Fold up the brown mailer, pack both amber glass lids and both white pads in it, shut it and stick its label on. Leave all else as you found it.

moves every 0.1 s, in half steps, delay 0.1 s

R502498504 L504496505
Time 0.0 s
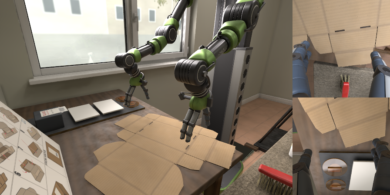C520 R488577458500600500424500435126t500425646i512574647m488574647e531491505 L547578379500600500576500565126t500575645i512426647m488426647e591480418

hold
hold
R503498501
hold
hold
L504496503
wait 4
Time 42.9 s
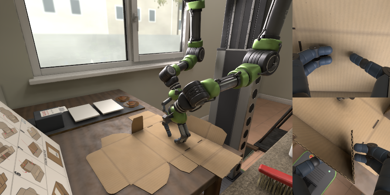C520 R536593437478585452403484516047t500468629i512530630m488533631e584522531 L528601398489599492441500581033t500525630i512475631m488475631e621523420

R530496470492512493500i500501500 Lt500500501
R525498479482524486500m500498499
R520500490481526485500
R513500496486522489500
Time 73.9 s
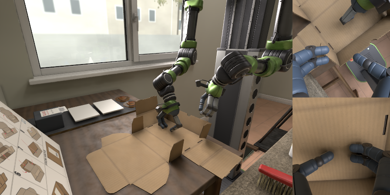C520 R525602417490599491438501579030t500477627i512523630m488524628e565523506 L559573403465594498503503600046t500532630i512469630m488469630e649523436

L502484459530464483500
L503486456530464483500
L504488454528464484500
L504492445525462483500
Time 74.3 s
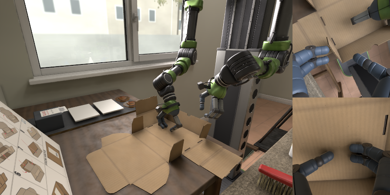C520 R525602417490599491438501579030t500477627i512523630m488524628e565523506 L560571397473596508483487598046t500532630i512469630m488469630e642524432

L508496434523460482500
L511506417515458481500
L514516402508458480500
L517528389503458479500
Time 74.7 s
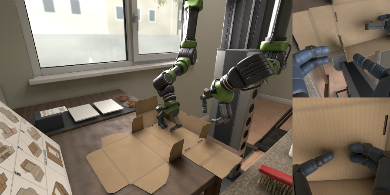C520 R525602417490599491438501579030t500477627i512523630m488524628e565523506 L561572384480597513460480589046t500532630i512469630m488469630e636524427

L520542386501460479500
L521564392503468483500
L522588405505478487500
L522606418505488493500
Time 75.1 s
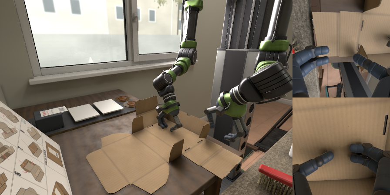C520 R525602417490599491438501579030t500477627i512523630m488524628e565523506 L565581367488598512442483579046t500532630i512469630m488469630e629524418

L520610432505494496500
L516582455504498498500
L509546478
hold
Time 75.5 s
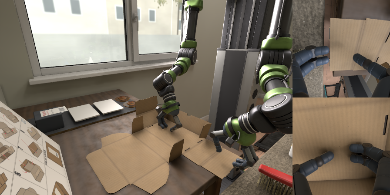C520 R525602417490599491438501579030t500477627i512523630m488524628e565523506 L567595358489598515439481577046t500532630i512469630m488469630e625522409

L502504499
hold
hold
L498510501
L499522503
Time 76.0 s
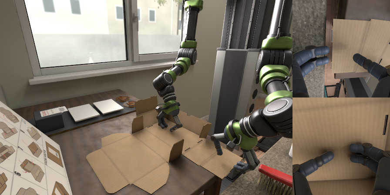C520 R525602417490599491438501579030t500477627i512523630m488524628e565523506 L568596358489598515439482577046t500532630i512469630m488469630e625522408

L497530504
L497532504
L495522507
L494512510
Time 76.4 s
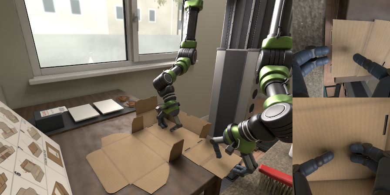C520 R525602417490599491438501579030t500477627i512523630m488524628e565523506 L567600358489598515440482577046t500532630i512469630m488469630e624522407

L491504513
L491500513
L491492513
L494482510
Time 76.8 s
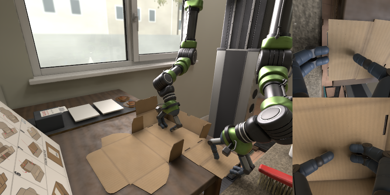C520 R525602417490599491438501579030t500477627i512523630m488524628e565523506 L566601359489598515439482577047t500532630i512468631m488468630e624522408

L494472510501500502500m500502500
L494464510504500505500i500503500
L493460512508500507500
L491460513511500508500i500505499m500505500
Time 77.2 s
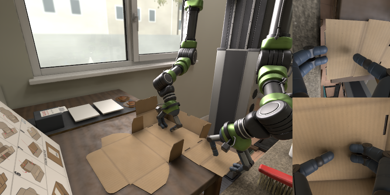C520 R525602417490599491438501579030t500477627i512523630m488524628e565523506 L565597360488598515439481577049t500532630i512465632m488465631e625522409

L493470512i500506498m500506499
L494484510506502504500i500507498m500507499
Li500508498m500508499
Li500508498m500508499
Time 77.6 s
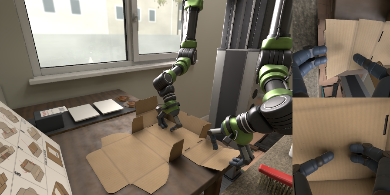C520 R525602417490599491438501579030t500478627i512523630m488525628e565523506 L564593361486597519440476577049t500532630i512465632m488465631e625522409

Li500509498m500508499
Li500509497m500509498
L495498509501500502500i500509497
L490484516508500507500m500509499
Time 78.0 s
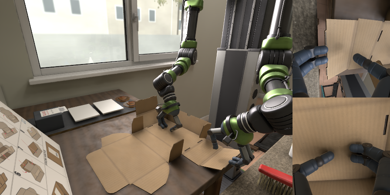C520 R525602417490599491438501579030t500478627i512523630m488525628e565523506 L564592361486597520440476577047t500532630i512468631m488467630e625522409

L483470524515500513500i500508497
L475460535521500516500
L471460541524500517500m500509500
L466468548525500519500i500507498m500508501
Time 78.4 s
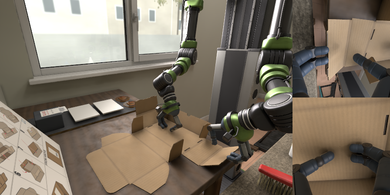C520 R525602417489599491438500579029t500478627i512523630m488525628e565523506 L562587364480594526442467574045t500532630i512470629m488470628e625522409

L465478552522500518500m500505503
L472490556i500501501m500501504
L484502554i500495502m500497505
L501526535500500500500i500494502m500493505
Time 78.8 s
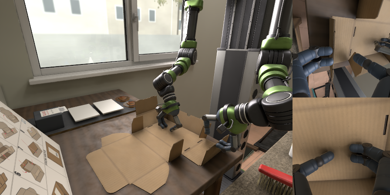C520 R525602418490599491438501579030t500477627i512523630m488524628e565523506 L557583371473590535445456571038t500532630i512475629m488479627e626523412

L512546510493500495500m500492504
L514560493489500492500i500497501m500495502
L511568490488500490500m500496501
L503564501489500492500
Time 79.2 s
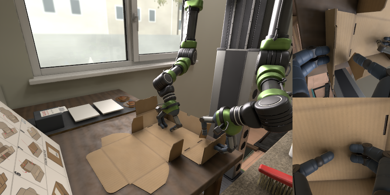C520 R525602418490599491438501579030t500477627i512523630m488524628e565523506 L558590373475591533444459572045t500532630i512469630m488469633e626523412

L494550510490500494500m500499499
L486524522
L482496527m500501499
L480468528496500502500m500502499
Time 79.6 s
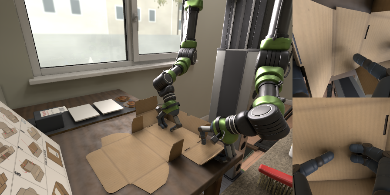C520 R525602418490599491438501579029t500478627i512523630m488524628e565523506 L558598374479593528443464574048t500532630i512467631m488466632e626523413

L479448530495500504500i500503499m500503498
L475436536495500507500i500505499m500505498
L468432544494500510500i500507499m500507498
L462438554492500511500i500508500m500508499
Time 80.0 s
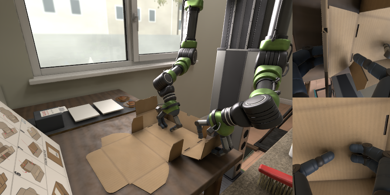C520 R525602417490599491438500579029t500478627i512523630m488525628e565523506 L555590378477594525443466575050t500532630i512465630m488464630e629524418

L456448561491500509500i500508500m500508499
Ri500501500 L454462565491500504500
L459476558i500505501m500505500
L489492519i500502502m500502501
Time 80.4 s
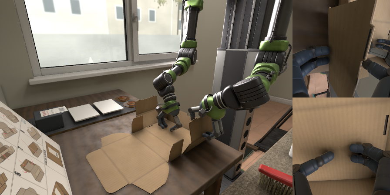C520 R525602418490599491438501579030t500478627i512524630m488525628e565523506 L548581386474594520444468577043t500532630i512472629m488472629e633524424

L523500473498500501500i500500502
Rt500498502i500499500m500500502 L545480442497500499500m500500501
Rt500499502 L549450436495500498500i500498501m500499501
L538414450490500498500i500497500m500498500
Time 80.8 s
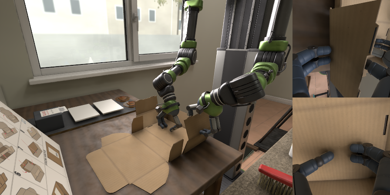C520 R525602418490599491438501579030t500477627i512524630m488524628e565523506 L551580383474595518444469577042t500532630i512472631m488472631e633524423

L525400470488498497500m500498500
Rt500498502 L514420487488498499500m500498500
L506454495
L502480499497500499500m500499500
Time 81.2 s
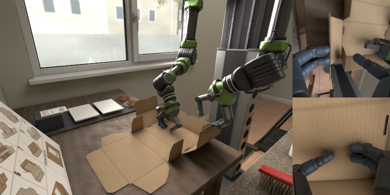C520 R525602418490599491438501579029t500478627i512523630m488524628e565523506 L555566378474596512443474578045t500532630i512470631m488470631e633524424

Ri500501500
Rm500501502 L500498500
hold
Rt500497502 L496500500499500498500t500496500i500505500m500504500
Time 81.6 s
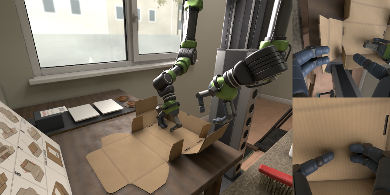C520 R525602418490599491438501579030t500478627i512524630m488524628e565523506 L555565377474596512443475578045t500532630i512469631m488469631e633524424

Rt500498502 L469504491500500491500t500495500m500505500
Rm500500502 L437508480500500482500t500495500i500505500m500505500
Ri500499500 L413514471501500475500t500498499i500502499m500502499
L403520469501500470500t500494497i500505498m500504498
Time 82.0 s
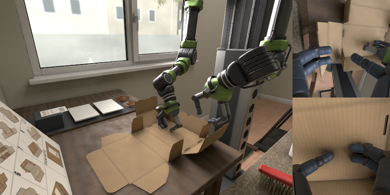C520 R525602418490599491438501579030t500478627i512524630m488524628e565523506 L548566375482598512441479578035t500527629i512475631m488474630e627523417

L405534470504502467500t500498499i500502499m500501499
L412548474508502465500t500496499i500503499m500503500
L422560476510504462500t500502502i500499501m500500501
Ri500501500 L431564482513504463500
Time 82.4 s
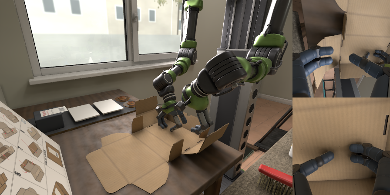C520 R525602418490599491438501579029t500478627i512523630m488524628e565523506 L534573370501599516439488578029t500523628i512477630m488476630e609518404

L454548489509504473500i500498501m500499501
hold
L493510499
L500502500499500498500
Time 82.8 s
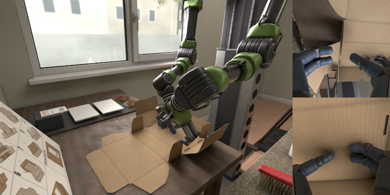C520 R525602418490599491438501579030t500478627i512524630m488524628e565523506 L528579369513597520439492579032t500525630i512476631m488476631e598511397

hold
Ri500499500 L501500502
L501502502t500496500i500504500m500504500
L501512502497500499500t500495500i500505500m500505500
L501526502496500497500t500495500i500505500m500505500
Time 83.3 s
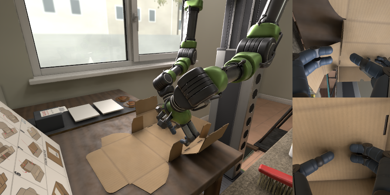C520 R525602418490599491438501579029t500478627i512524630m488524628e565523506 L528580369514597520439493579029t500524630i512477631m488477631e598511397

L499536503494500496500t500495500i500505500m500505500
Ri500501500 L499540503494500496500t500495500i500505500m500505500
L499542503493500495500t500495500i500505500m500505500
L499540503493500495500t500495500i500505500m500505500
